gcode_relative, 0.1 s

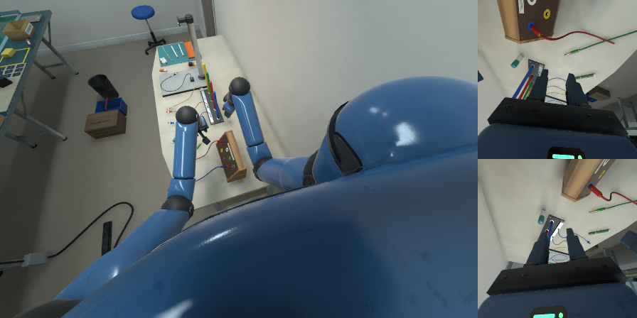R 604 -268 1070, 40 2 -92, -39 91 -15, 36. L 588 -95 1042, 36 -16 -92, 8 99 -14, 36. Camera 85 -30 1685, 39 -22 -90, -49 -87 0

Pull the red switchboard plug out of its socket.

T1 G91 G1 X-5.6 Y-4.6 Z-1.9 A4.5 B0.3 C-10.3 S36.3
T2 G91 G1 X-4.1 Y-7.3 Z-6.1 A4.5 B-2.7 C-8.0 S36.4
